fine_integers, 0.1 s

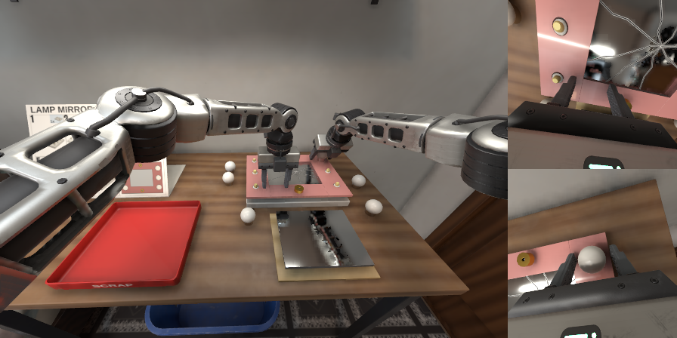R 714 -195 836, 53 7 -85, 13 -99 0, 62. L 537 -17 832, 0 0 -100, 13 -99 0, 58. Base. Head 6 36. Camera 125 9 1177, 81 8 -58, 10 -99 0
71427,-19458,83598,-29753,-1891,-8610,6227,53730,-1737,83175,31335,2125,42,5814,0,0,0,1001,6196

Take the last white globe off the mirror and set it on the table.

71605,-19522,84341,-29797,-1905,-8568,6227,53738,-1695,81750,31339,2059,11,5827,0,0,-2,1000,6190
